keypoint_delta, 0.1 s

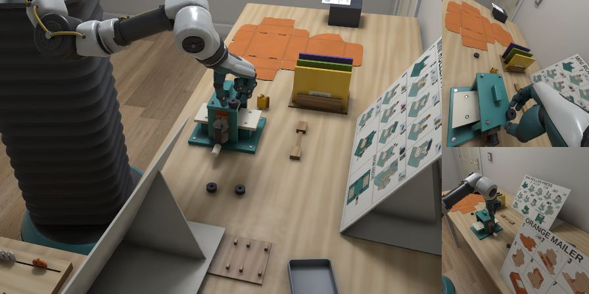R 20 582 935, -1 100 0, 84 1 54, 29, tips 17 24 125, 24 68 126, 7 69 125, -10 42 58, -22 42 52. Base. Camera 720, -1 61 79, 100 1 0

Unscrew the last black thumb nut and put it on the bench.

R500500500488499520511499483t498499500i499502500m500501500r500499506l501498506 B500500500
